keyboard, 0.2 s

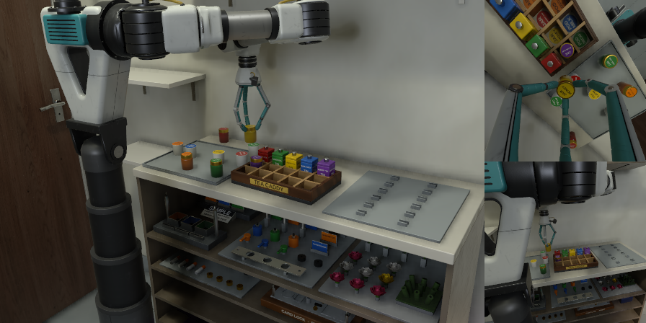R 7 456 1518, 0 100 1, -96 0 27, 34, tips 0 -22 199, 21 12 199, -20 12 199. Base. Camera 604, -2 36 93, 100 4 0

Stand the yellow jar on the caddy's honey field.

> d21 r17 s39 q2 x14 index 0 2 0
